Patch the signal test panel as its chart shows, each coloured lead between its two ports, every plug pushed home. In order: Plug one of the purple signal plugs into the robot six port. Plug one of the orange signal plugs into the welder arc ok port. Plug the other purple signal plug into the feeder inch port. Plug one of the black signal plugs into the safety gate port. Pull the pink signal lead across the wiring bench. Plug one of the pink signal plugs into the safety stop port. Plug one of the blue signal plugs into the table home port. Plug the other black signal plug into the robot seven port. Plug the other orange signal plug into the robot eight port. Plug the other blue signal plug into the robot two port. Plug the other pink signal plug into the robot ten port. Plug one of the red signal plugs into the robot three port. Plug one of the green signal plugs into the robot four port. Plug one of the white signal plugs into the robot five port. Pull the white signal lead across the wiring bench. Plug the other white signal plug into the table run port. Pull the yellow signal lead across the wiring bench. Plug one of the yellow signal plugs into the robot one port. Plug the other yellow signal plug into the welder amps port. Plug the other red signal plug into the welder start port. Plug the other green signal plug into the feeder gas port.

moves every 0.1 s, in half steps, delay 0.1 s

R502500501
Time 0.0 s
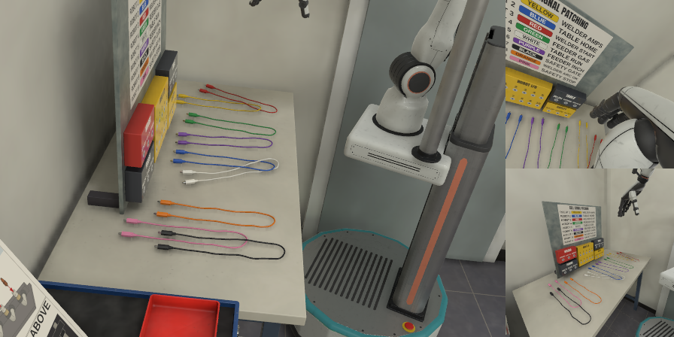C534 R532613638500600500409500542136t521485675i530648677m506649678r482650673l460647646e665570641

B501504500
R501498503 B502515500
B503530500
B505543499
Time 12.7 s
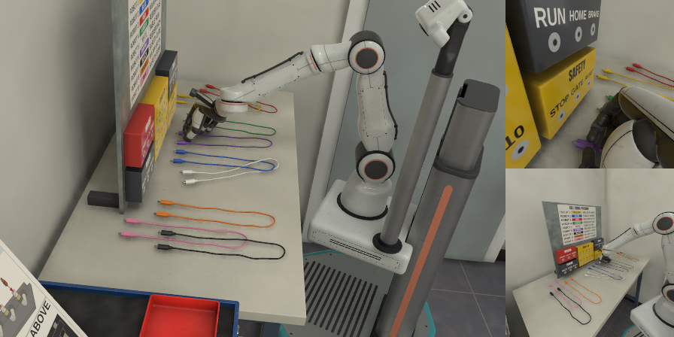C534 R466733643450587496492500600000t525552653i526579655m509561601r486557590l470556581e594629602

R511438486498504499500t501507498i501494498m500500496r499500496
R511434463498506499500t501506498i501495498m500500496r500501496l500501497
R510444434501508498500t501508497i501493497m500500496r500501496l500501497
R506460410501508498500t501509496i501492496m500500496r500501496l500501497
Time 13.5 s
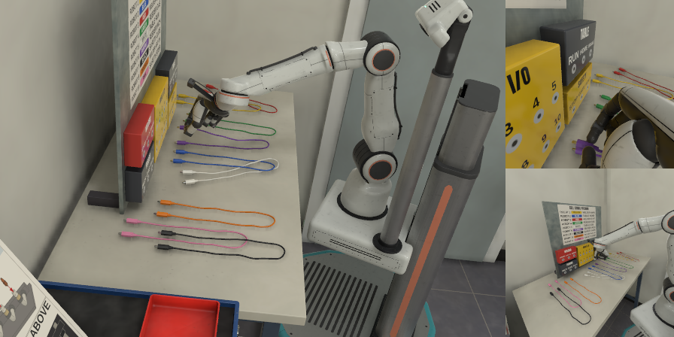C534 R469715619451587502502499600000t524552654i526579656m509562590r486559581l469559573e600627597

R505498394498506499500t502514494i503487494r499502499
R499498397497506496500r500502499
R491502409497504496500
R481504430498502499500
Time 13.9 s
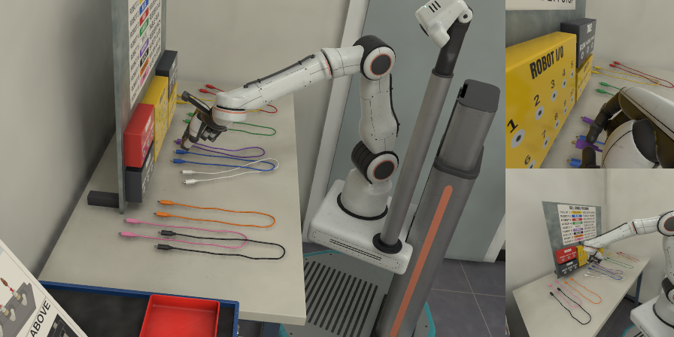C534 R469714596452588504508500600000t524552654i528579656m509564589r486561580l469560572e595629591

R470506461498502499500
R473504487
R487502498
hold
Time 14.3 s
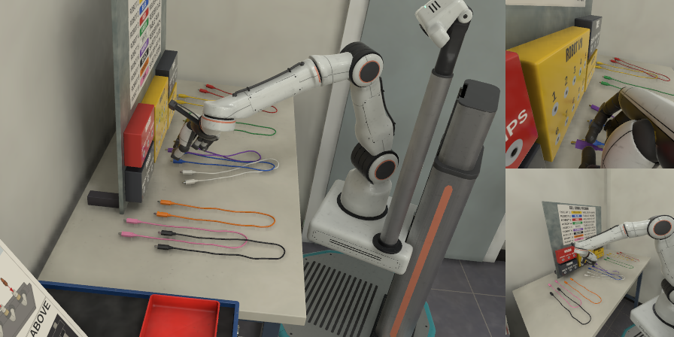C534 R464715586454588505510500599000t524552654i528579656m509564589r486561579l469560572e587632586

R502498501t502511494i500491495
Rt502507497i499495498m500501499
hold
hold
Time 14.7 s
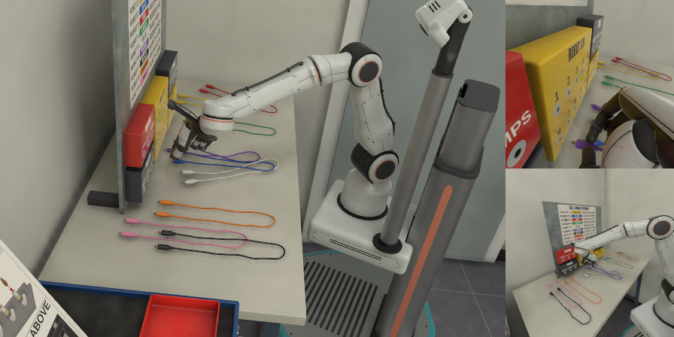C534 R464715586453588504510500600000t525552654i527579657m509564589r486561579l469560572e587632586

Ri501494497
R500498500
R494498499
R487500500500502500500
